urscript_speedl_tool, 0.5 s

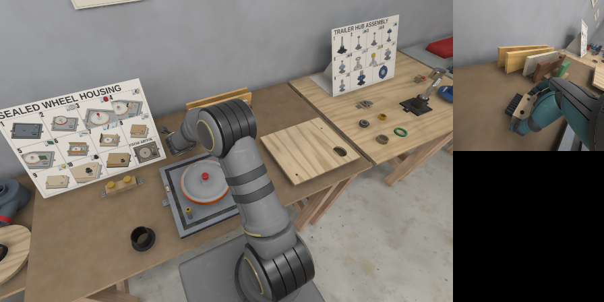R -146 659 584, -35 87 35, 71 0 71, 40, tips 13 4 104, 13 77 105, 5 36 62. Base. Camera 1484, 0 78 63, 100 0 0

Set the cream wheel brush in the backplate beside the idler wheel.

speedl(in_tool([0.001, 0.000, -0.003, 0.01, 0.00, -0.02]), a=5)
rq_move(206)
set_thumb([0.002, 0.035, -0.005])
set_index([0.004, -0.037, -0.005])
set_middle([0.001, 0.000, -0.006])
set_base([0.000, 0.000, 0.000])
